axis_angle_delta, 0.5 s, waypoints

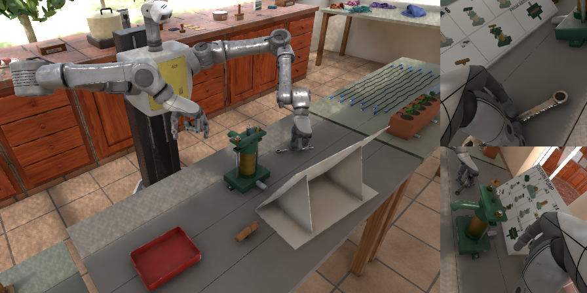R 601 -214 266, 0 0 -100, 68 73 0, 53, tips 11 2 134, 17 97 135, 7 47 80, -11 44 71. L 664 276 5, -6 -19 -98, -86 51 -4, 1, tips 18 -38 122, 19 -63 123, 7 -48 68, -11 -46 61. Base. Camera 1269 -652 765, -63 53 -57, 65 76 -3

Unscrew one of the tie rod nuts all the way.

right position: 0.8 2.2 0.1; rotation: 0.00 -0.01 -1.00 21.8; gripper: 2.6; thumb: 0.3 1.9 0.0; index: 0.0 -2.1 0.0; middle: 0.0 -0.1 0.0; ring: 0.0 0.0 0.0
left position: -0.3 -0.4 3.7; rotation: 0.24 -0.12 -0.96 1.3; gripper: 1.4; thumb: -0.1 0.8 0.0; index: -0.1 -0.8 0.1; middle: 0.0 0.0 0.6; ring: 0.0 0.1 0.6
base: 0.0 0.0 0.0
